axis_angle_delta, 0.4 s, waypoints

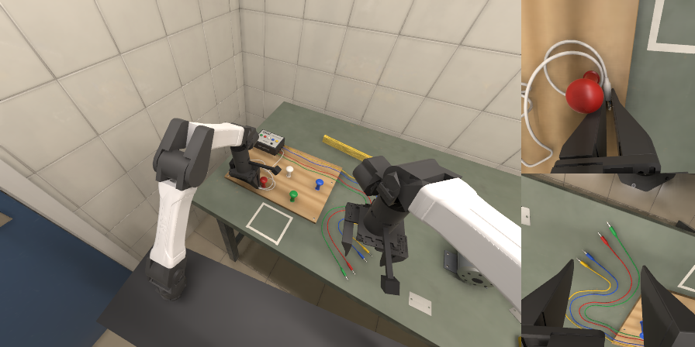R 274 -133 160, 4 -7 -100, -5 100 -7, 75. L 472 225 13, 0 -10 -99, -100 0 0, 8. Camera 25 29 670, 60 24 -77, 38 -93 0

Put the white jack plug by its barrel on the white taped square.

right position: 0.0 0.0 0.0
left position: -0.8 0.1 0.8; rotation: 0.71 0.38 0.58 0.5; gripper: 0.2
